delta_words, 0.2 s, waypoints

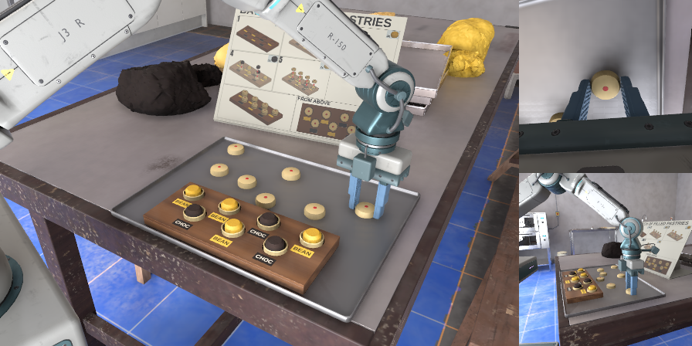R 188 458 642, 0 100 0, 78 0 -62, 36. Base. Camera 477, 0 52 85, 100 0 0

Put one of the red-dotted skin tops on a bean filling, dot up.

R left 15 up 33 near 14 tipaway 0 close 1 B500500500
